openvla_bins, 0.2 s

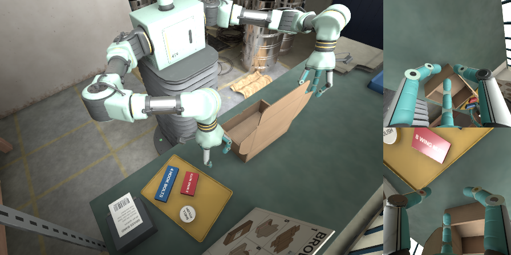R 73 93 708, 17 67 73, 30 -74 61, 72, tips 0 -44 147, 38 22 146, -38 22 147. L 460 -138 762, 5 85 52, 43 45 -78, 29, tips 0 23 146, 20 -11 147, -20 -11 147. Base. Camera 1503, -10 -61 -78

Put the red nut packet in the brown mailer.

100 154 121 134 121 128 130 128 128 128 128 128 128 128 128 128 128 128 128 128 128 128 52 128 128 128 128 128 128 128 128 128 128 128 128
